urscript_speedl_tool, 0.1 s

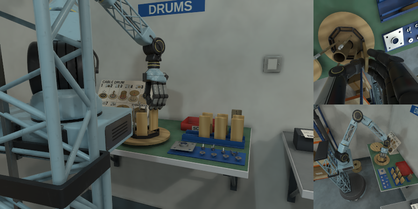R -18 221 1089, -2 99 -13, 69 -8 -72, 4, tips 0 -13 176, 30 12 178, 0 14 178, -30 14 178. Base. Camera 1231, 0 20 98, 100 1 0

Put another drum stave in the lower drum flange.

speedl(in_tool([0.004, -0.020, 0.060, -0.02, 0.04, 0.08]), a=5)
rq_move(255)
set_thumb([0.000, 0.000, 0.000])
set_index([0.000, 0.000, 0.000])
set_middle([0.000, 0.000, 0.000])
set_ring([0.000, 0.000, 0.000])
set_base([0.000, 0.000, 0.00])
